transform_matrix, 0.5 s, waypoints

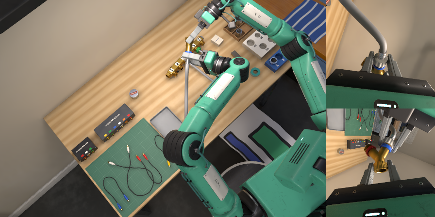R 688 -4 1363, -8 88 -47, -48 38 79, 33. L 637 45 1345, 85 47 -22, 13 22 97, 33. Camera 150 370 2332, 35 -12 -93, -57 -82 -11
right matrix: -0.876 -0.476 -0.076 0.688 -0.282 0.380 0.881 -0.004 -0.390 0.793 -0.467 1.363; gripper: 0.033
left matrix: -0.503 0.134 0.854 0.637 0.855 0.217 0.470 0.045 -0.123 0.967 -0.224 1.345; gripper: 0.033

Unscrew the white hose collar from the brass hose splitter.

right matrix: -0.876 -0.476 -0.075 0.688 -0.282 0.381 0.881 -0.003 -0.391 0.793 -0.468 1.364; gripper: 0.000
left matrix: -0.622 0.612 0.488 0.637 0.712 0.701 0.029 0.047 -0.325 0.365 -0.872 1.340; gripper: 0.025
